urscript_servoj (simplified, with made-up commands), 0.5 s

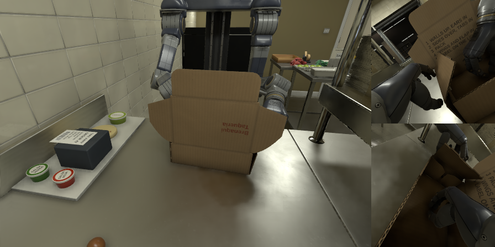R joints 2 45 -30 55 53 -76 -61, 554 11 16, 0 1 -100, 17 99 1, 9, tips 16 37 122, 23 60 124, 6 63 124, -10 40 65, -22 40 58. L joints 8 4 0 102 29 -45 -24, 552 178 80, 47 -19 -86, -86 12 -49, 63, tips 15 -8 124, 25 -86 126, 6 -85 125, -10 -40 66, -21 -39 60. Torso joints 690. Base. Camera 1102 37 404, -87 -16 -46, -18 98 0
right: servoj([0.0293, 0.7771, -0.5171, 0.9654, 0.9193, -1.3203, -1.0564])
right: rq_move(231)
right: set_thumb([0.016, 0.037, 0.122])
right: set_index([0.023, 0.060, 0.124])
right: set_middle([0.006, 0.063, 0.124])
right: set_ring([-0.010, 0.040, 0.065])
right: set_little([-0.022, 0.040, 0.058])
left: servoj([0.1351, 0.0678, -0.0048, 1.7820, 0.5112, -0.7784, -0.4171])
left: rq_move(89)
left: set_thumb([0.015, -0.008, 0.124])
left: set_index([0.025, -0.086, 0.126])
left: set_middle([0.006, -0.085, 0.125])
left: set_ring([-0.010, -0.040, 0.066])
left: set_little([-0.021, -0.039, 0.060])
set_torso([0.690])
set_base([0.000, 0.000, 0.0000])

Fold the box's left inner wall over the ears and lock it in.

right: servoj([0.0269, 0.7702, -0.5188, 0.9378, 0.9182, -1.3085, -1.0742])
right: rq_move(195)
right: set_thumb([0.015, 0.029, 0.124])
right: set_index([0.023, 0.065, 0.125])
right: set_middle([0.006, 0.066, 0.126])
right: set_ring([-0.010, 0.040, 0.064])
right: set_little([-0.021, 0.040, 0.058])
left: servoj([0.2633, 0.3938, -0.0162, 1.4251, 1.0548, -1.3434, -1.1758])
left: rq_move(210)
left: set_thumb([0.017, -0.040, 0.119])
left: set_index([0.023, -0.070, 0.124])
left: set_middle([0.006, -0.068, 0.123])
left: set_ring([-0.010, -0.040, 0.062])
left: set_little([-0.021, -0.039, 0.057])
set_base([0.000, 0.000, 0.0002])
